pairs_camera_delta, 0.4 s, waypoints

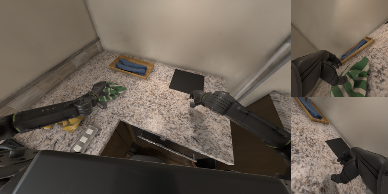R 266 26 553, 1 50 86, 10 -86 50, 39, tips 12 14 105, 18 66 105, 3 65 105, -10 66 102, -23 68 92. L -244 -46 616, 7 4 100, -11 99 -3, 32, tips 13 -17 104, 18 -62 105, 3 -62 105, -11 -62 102, -23 -64 92. Base. Head 6 54. Camera 1482, 0 -58 -81

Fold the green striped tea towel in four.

R: position x=+0 y=+0 z=+0 grip=+1 thumb thumb_x=+0 thumb_y=+0 thumb_z=+0 index index_x=+0 index_y=+0 index_z=+0 middle middle_x=+0 middle_y=+0 middle_z=+0 ring ring_x=+0 ring_y=+0 ring_z=+0 little little_x=+0 little_y=+0 little_z=+0 | L: position x=+19 y=+37 z=+33 rotation rx=+5.4 ry=+4.6 rz=+4.7 grip=+1 thumb thumb_x=+0 thumb_y=+0 thumb_z=+0 index index_x=+0 index_y=+1 index_z=+0 middle middle_x=+0 middle_y=+0 middle_z=+0 ring ring_x=+0 ring_y=+0 ring_z=+0 little little_x=+0 little_y=+0 little_z=+0 | base forward=+0 left=+0 turn_left=+0.0
